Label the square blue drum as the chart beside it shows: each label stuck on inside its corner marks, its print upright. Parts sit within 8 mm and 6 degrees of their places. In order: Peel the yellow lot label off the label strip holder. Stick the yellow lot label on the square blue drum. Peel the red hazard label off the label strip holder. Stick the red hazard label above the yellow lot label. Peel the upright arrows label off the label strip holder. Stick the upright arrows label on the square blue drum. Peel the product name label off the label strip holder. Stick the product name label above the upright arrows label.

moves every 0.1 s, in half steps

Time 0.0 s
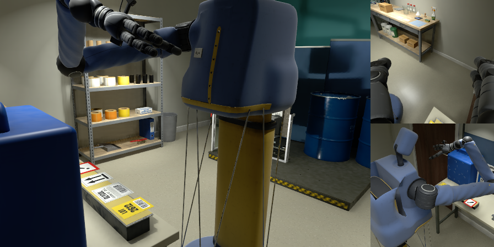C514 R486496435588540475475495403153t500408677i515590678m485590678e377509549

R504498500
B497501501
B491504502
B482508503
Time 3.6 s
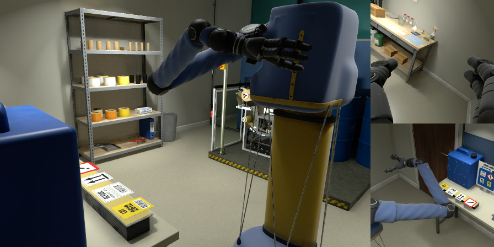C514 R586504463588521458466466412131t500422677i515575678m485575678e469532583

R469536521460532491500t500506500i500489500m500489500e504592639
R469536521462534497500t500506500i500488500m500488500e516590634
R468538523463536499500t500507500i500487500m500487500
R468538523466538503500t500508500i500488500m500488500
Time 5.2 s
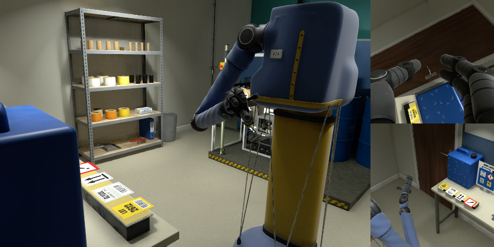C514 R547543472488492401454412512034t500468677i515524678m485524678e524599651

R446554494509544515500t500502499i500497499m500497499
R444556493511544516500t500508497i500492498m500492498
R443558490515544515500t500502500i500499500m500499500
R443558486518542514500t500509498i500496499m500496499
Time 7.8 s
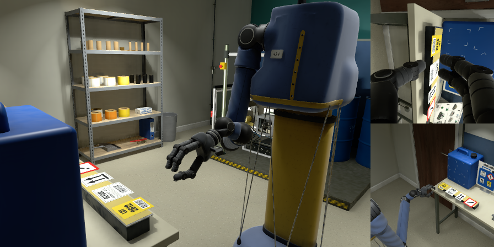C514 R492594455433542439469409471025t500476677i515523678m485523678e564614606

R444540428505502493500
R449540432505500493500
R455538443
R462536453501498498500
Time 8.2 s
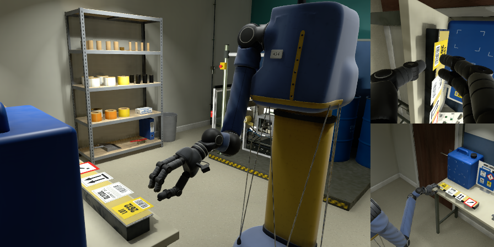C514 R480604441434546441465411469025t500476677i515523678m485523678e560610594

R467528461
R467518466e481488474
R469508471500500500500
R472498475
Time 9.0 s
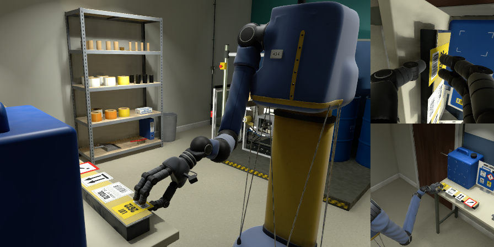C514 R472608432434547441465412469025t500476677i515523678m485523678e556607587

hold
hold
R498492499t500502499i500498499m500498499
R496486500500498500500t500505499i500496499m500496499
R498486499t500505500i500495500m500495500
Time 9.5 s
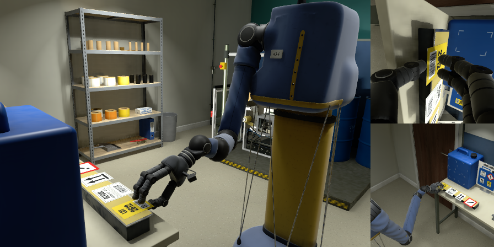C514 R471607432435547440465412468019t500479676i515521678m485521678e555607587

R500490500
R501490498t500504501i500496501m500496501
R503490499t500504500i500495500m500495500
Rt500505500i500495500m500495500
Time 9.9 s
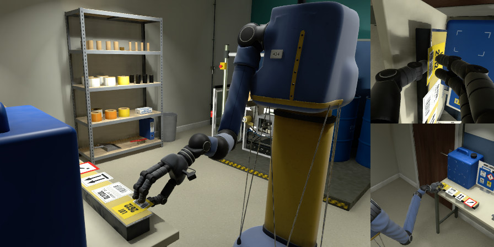C514 R471605432435547440465412468009t500484677i515515678m485515678e555607586

R502496501t500503499i500497499m500497499
Rt500503500i500497500m500497500
Rt500505500i500495500m500495500
hold
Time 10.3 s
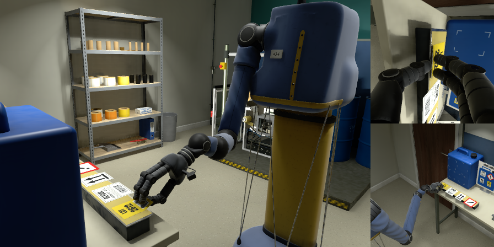C514 R470605432435547440465412468000t500489677i515511678m485511678e555607586

Rt500505500i500495500m500495500
R503496499503500499500t500501499i500498499m500498499
R501490498508500492500t500504498i500497498m500497498
R497486497515500485500t500505497i500496498m500496498
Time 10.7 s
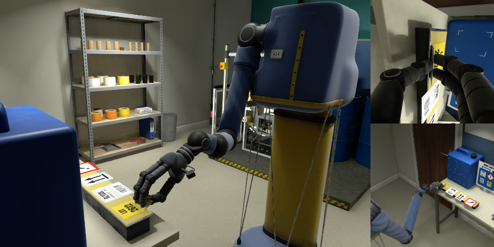C514 R470605432437552442462414465000t500490676i515509678m485509678e554606584

R498482495516500483500t500506497
R500482496513500486500
R501488498508500492500t500506498
hold
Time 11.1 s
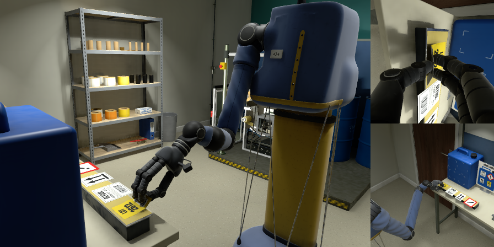C514 R469603431442561446455421459000t500490676i515509678m485509678e550603578

hold
hold
R512472503491500511500
R518448508480500522500
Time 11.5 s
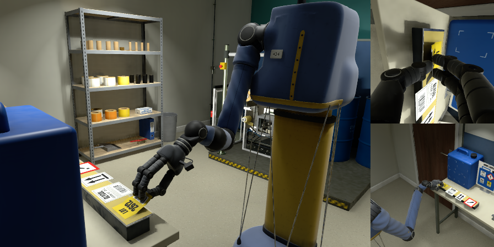C514 R471599432439555444459417462000t500491676i515509678m485509678e550603579

R519442512476500524500
R508444512475500526500
R489448510475500528500
R469452511475500528500e476506544
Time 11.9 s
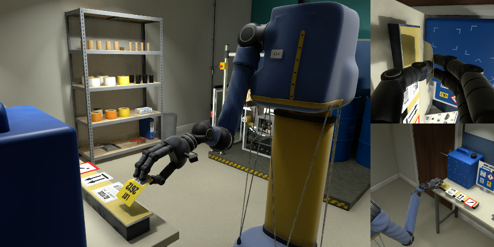C514 R469587434430532436476405478000t500491676i515509678m485509678e551606588

R452456514475500526500
R439458515475498526500
R429462513475498528500
R422466509473500527500
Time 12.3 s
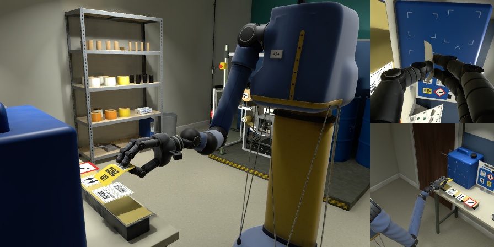C514 R455578437426506433495400496000t500491676i515509678m485509678e543606597

R420470502473500527500
R419474495475498526500
R417478490477498527500
R421482487478498525500e451470472
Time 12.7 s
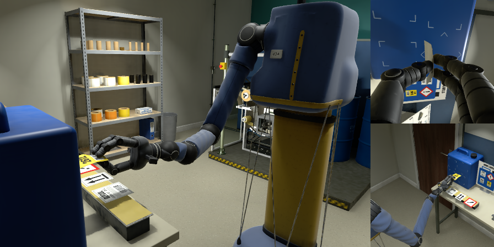C514 R436573435428480433515402514000t500491676i515509678m485509678e534602596

R452488490486500516500e468478479
R486494498496500505500
hold
Rt500503498i500498499m500498499
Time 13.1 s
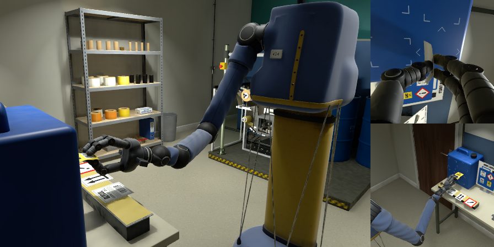C514 R432572434429474434519403518000t500491676i515509678m485509678e529599594

hold
Rt500503499
R496502494
R488512484
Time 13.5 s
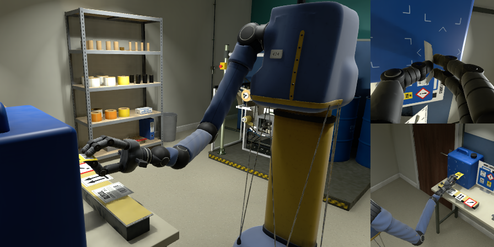C514 R431573433429474434519403518000t500491676i515509678m485510678e529599593

R487524481501500498500
R492532488504500495500
R497536492508500492500
R496536494512500488500
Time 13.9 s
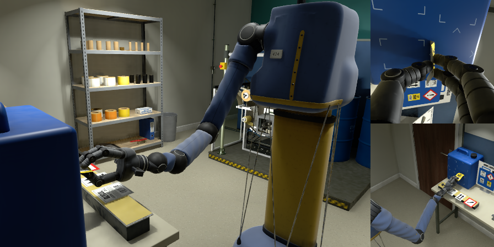C514 R428581431428480433514402514000t500491676i515509678m485510678e530598590

R494534493517500481500
R491532490523500477500t500504498i500497499m500496499
R489528484524500476500
R488524484524500476500t500505498i500496499
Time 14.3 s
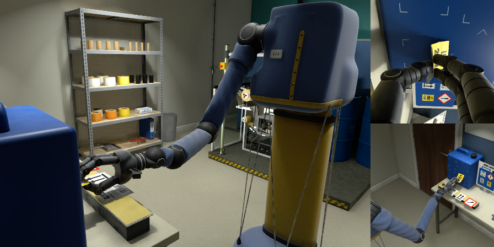C514 R425589428427503432498400498000t500491676i515509678m485509678e529598589

R487522485524500476500m500496498
R486518487521500477500
R490510489516500483500
hold
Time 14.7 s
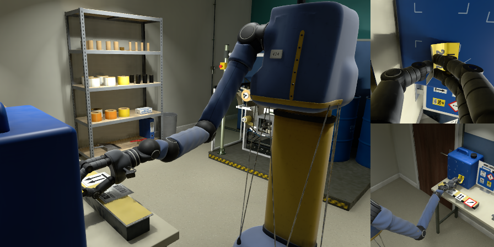C514 R422594425428522434484402485000t500491676i515509678m485509678e526594584

Rt500504498i500497499
Rt500503499i500498499m500497499
hold
hold
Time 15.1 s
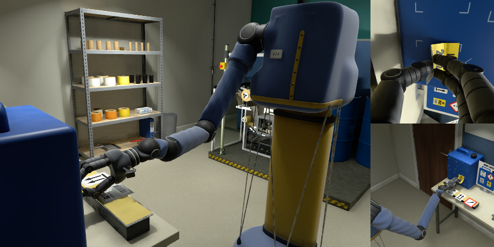C514 R422594425428522434484403485000t500490676i515509678m485510678e526594584

hold
R503496499
hold
hold
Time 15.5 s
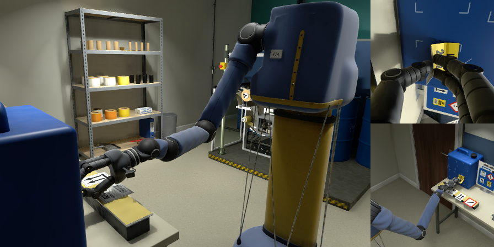C514 R422594425428522434484403485000t500491676i515509678m485510678e526594584

R497498501496500494500e491496500
R493498501494498489500e492496499
R488500497501498487500
R490502489507498490500
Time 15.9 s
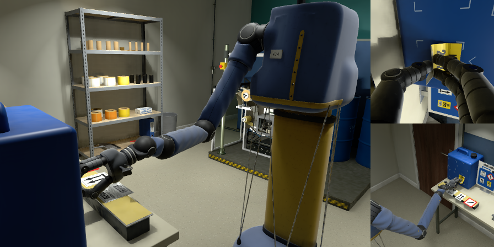C514 R420594425431527433476404485000t500491676i515509678m485510678e525594583

R486498483509500489500
R486498483513500486500
R489496486515498485500t500504498i500497499
R490492489515498485500m500496499
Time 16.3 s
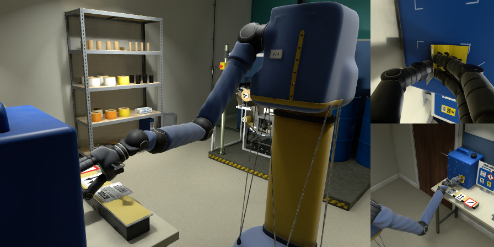C514 R416595422435540436467409477000t500491676i515509678m485510678e521589577

R494492493t500505497i500496498
R501494498503500497500t500505498
Ri500497499
Rt500504499i500498500m500497499
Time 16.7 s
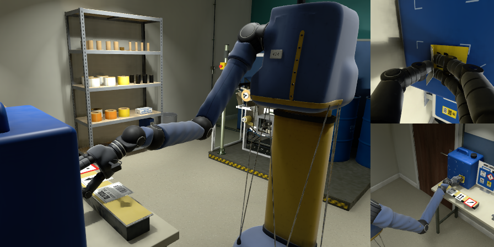C514 R416595421436544437465410474000t500491676i515509678m485509678e520587575

R503496499501500498500
R499494497508500492500i500497499
R498492495512498488500
R494490493511498490500
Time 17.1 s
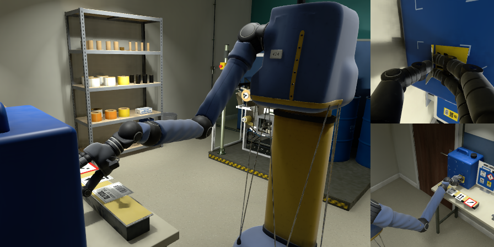C514 R416595420439551439459414469000t500490677i515508678m485508678e519585572

R493492490508500492500t500505498
R493494490504500495500t500506497
hold
hold
hold
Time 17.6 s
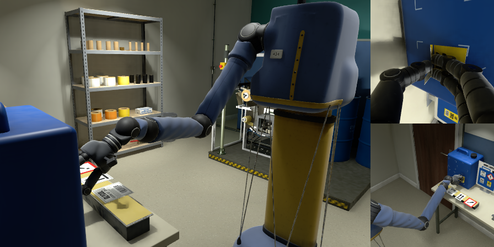C514 R415594420441554440457416466000t500489677i515506677m485506677e519583569

R496500494t500504498
R496502494t500500501
R494502493501500498500t500498500i500502500m500502500
R494504493503500497500t500499500i500501500m500501500
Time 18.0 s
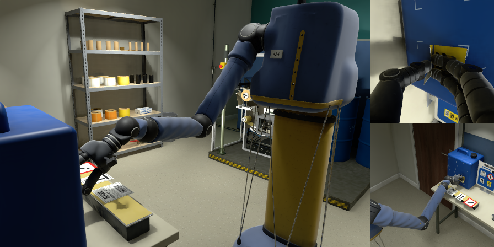C514 R415594420441555441457417466000t500487677i515506676m485506676e519583569

R496506494503500497500t500498500i500503500m500503500
R498506495503500497500t500499500i500503501m500503501
R500506496504500495500t500492500i500512501m500512501
R499504497t500494500i500511502m500511502
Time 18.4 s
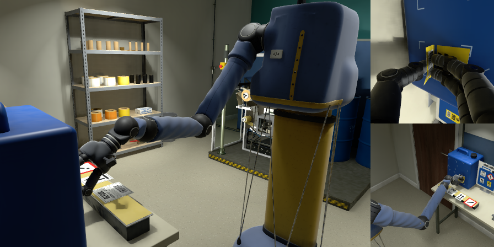C514 R415595420442557442455418465002t500483677i515508675m485508675e518583568

R499504497503500497500t500489500i500519503m500519503
R501502498504500495500t500493499
R501502498505500493500t500488499i500524504m500524504
R503502499t500490499i500524504m500524504
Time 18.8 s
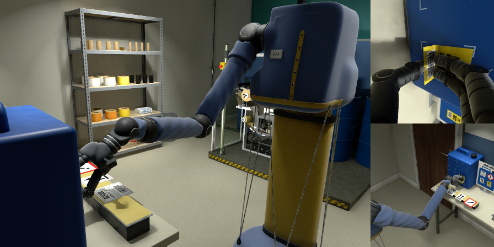C514 R416596421442557442455418464014t500477676i515513674m485513674e519583568

R503502499505500493500t500486499i500530504m500530504
R499500497t500487500i500531506m500531506
R499502497i500535506m500535506
R494494493t500500501i500529504m500529504
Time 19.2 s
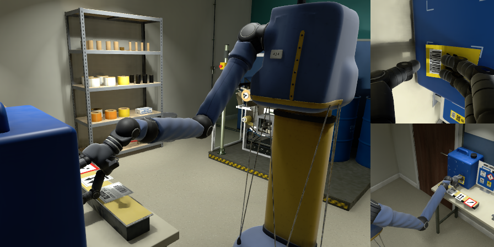C514 R417598422444560443453420463039t500465676i515526676m485526676e520584569

R494492493t500504501i500527504m500528504
R494490493t500502501i500513504m500513504
R494496493503500497500t500504500i500503503m500503503
R496502494507500494500t500505500i500500502m500500502
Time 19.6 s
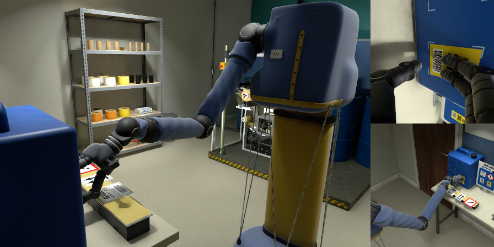C514 R418598422444561443452421462036t500469677i515527677m485527677e520584569

R497510492507500494500i500498502m500499502
R495516491505498493500t500505500i500497501m500497501
R494510493505498493500t500505500i500498501m500498501
R494508493t500502500i500501501m500502501
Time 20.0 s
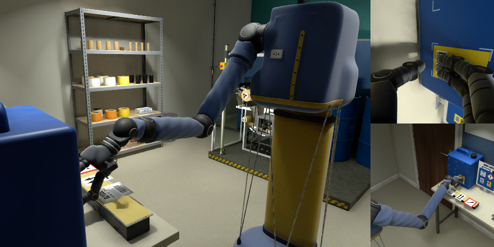C514 R417601421447564445450424459023t500475677i515521677m485520677e520583566

R499506487504500495500t500505499i500499500m500499500
R507504479t500501500i500502501m500503501
R508484482499500502500i500503501m500504502
R505462489494500508500t500498500i500506502
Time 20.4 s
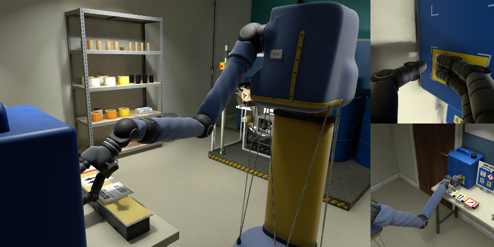C514 R418600419446563444451422460018t500477676i515517676m485517676e520582565

R499444497494500508500t500499500i500508502m500508503
R494438504496500505500i500509503m500509503
R482460516m500509502
R474484526499500502500i500508503m500508502
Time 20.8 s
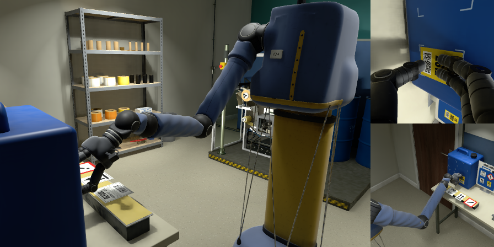C514 R418592420445560442454420461020t500476676i515519677m485518678e519582567

R481494533497502503500i500509503m500510502
R495502537494506504500i500510503m500511502
R515514541493506506500e506526546
R537528531493502506500i500500499m500500499e514532548
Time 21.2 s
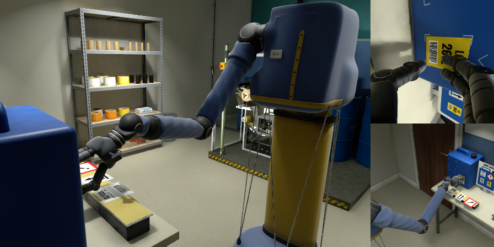C514 R418595428442556441456417465030t500476676i515528680m485528680e520587574

R527516518i500496498m500495499
Ri500495498
hold
R503500499i500498500
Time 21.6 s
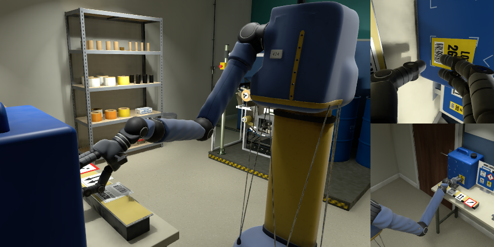C514 R421596429441555440457416466025t500476676i515523678m485523678e522590578

hold
hold
R504496502
R504496502
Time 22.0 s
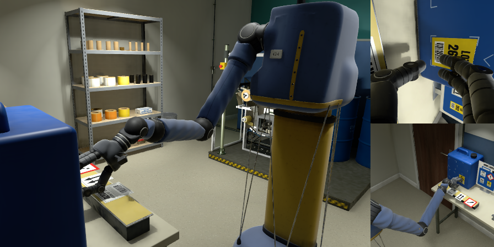C514 R421596429441555440457416466024t500476676i515523678m485523678e522590579

R504496502
hold
hold
R503490547499500502500
R503484593500500504500
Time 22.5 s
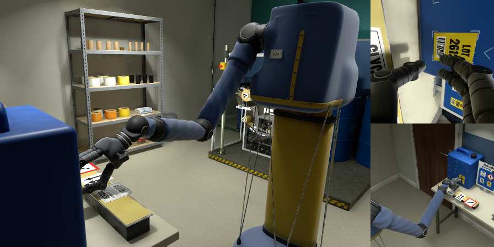C514 R421596436441554441457416466024t500476676i515523678m485523678e522592582

R501480612500500504500
R502478610498500504500
R502480610498502504500
R503480608500502504500
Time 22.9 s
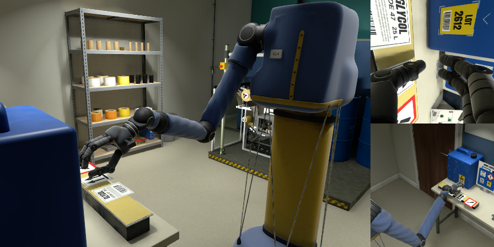C514 R422591460439552440459415467024t500476676i515523678m485523678e527600600

R501482607500500504500
R498486608498500504500
R496494608498500504500e523520578
R494502604500500504500e520516579
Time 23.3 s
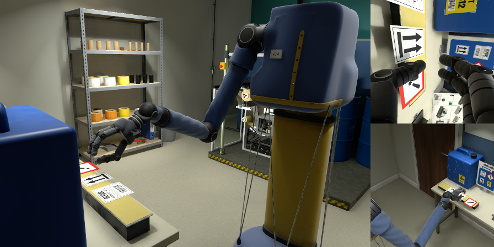C514 R421590484437550440462413467024t500476676i515523678m485523678e532605617

R486514601500502504500
R483524598500502504500
R481532594498500504500
R477542588498500504500
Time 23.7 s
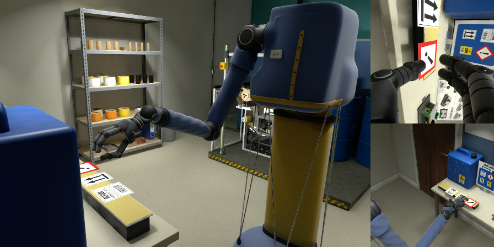C514 R417596505436548440464412468024t500476676i515523678m485523678e538608634

R470548563
R468548534
R465540504
R466528483
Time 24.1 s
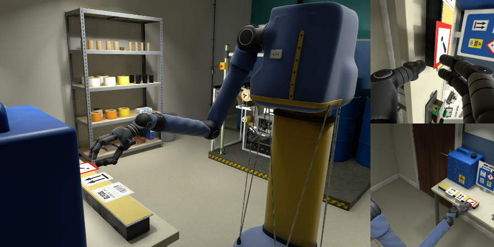C514 R409606510435547440465412468024t500476676i515523678m485523678e539607640

R468512473
R474498474
R487494485
hold
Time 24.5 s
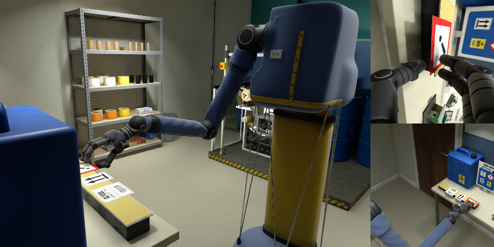C514 R404608506435547440465412468024t500476676i515523678m485523678e535606635

R504494500499500502500
hold
hold
hold
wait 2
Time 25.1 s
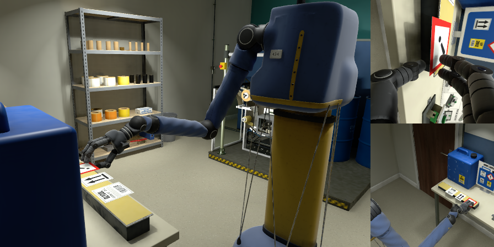C514 R404608506435547440465412468024t500476676i515523678m485523678e535606635

R501496498
hold
hold
hold
R499486497503500499500t500501500i500499500m500498500
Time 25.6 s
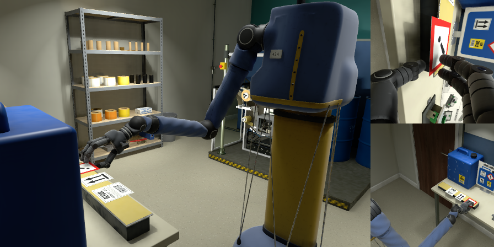C514 R404608506435547440465412469024t500476676i515523678m485523678e535606635

R496478494504500495500t500506498i500495498m500494498
R496480494509500489500t500504500i500495500m500494500
R498486495516500483500t500504500m500495500
R497486497519500482500t500502501i500497501m500496501
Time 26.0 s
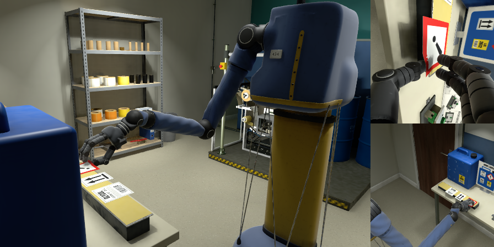C514 R403605505439556444459417463015t500480676i515518678m485518678e529604629

R497488497520500480500t500503501i500495500m500495500
R500490496520500478500t500504501i500495500
R500490496520500480500t500501500i500499500m500498500
R499492497512500488500t500506498i500496499m500495499
